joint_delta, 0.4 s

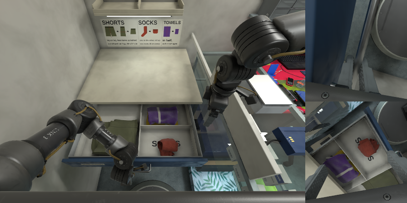R joints 117 33 -113 132 -70 12 117, 408 -222 410, -1 0 -100, -93 36 0, 108. L joints 59 6 -131 112 -63 -55 108, 260 122 46, 18 0 -98, -98 0 -18, 12. Torso joints 803. Base. Head 0 52. Camera 124 0 831, 62 0 -78, 0 -100 0

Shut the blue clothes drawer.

R499500499495500501495500 L530526515466557537403488 B500500500
